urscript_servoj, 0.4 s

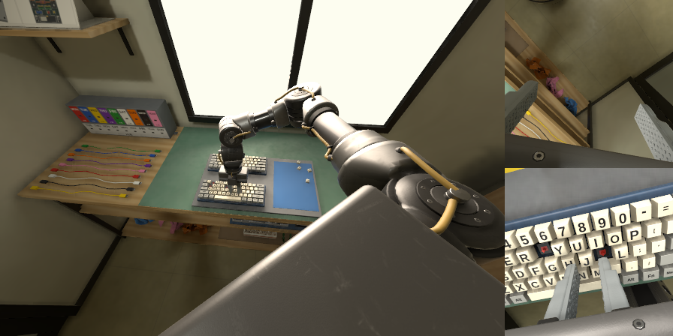R joints 83 28 -107 95 -68 0 14, 488 -190 836, -11 10 -99, -61 -79 -1, 23. L joints -19 136 23 110 -69 39 134, 432 450 1195, 0 0 -100, 0 100 0, 110. Torso joints 766. Head -33 50. Camera 115 -41 1457, 54 -35 -77, -54 -84 0
servoj([1.4479, 0.4870, -1.8634, 1.6581, -1.1848, 0.0059, 0.2473]) # right
rq_move(202) # right
servoj([-0.3319, 2.3815, 0.3937, 1.9122, -1.2058, 0.6798, 2.3453]) # left
rq_move(0) # left
set_torso([0.766])
set_head([-0.5691, 0.8741])

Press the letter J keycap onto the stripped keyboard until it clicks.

servoj([1.4507, 0.4894, -1.8601, 1.6626, -1.1884, 0.0074, 0.2578]) # right
rq_move(190) # right
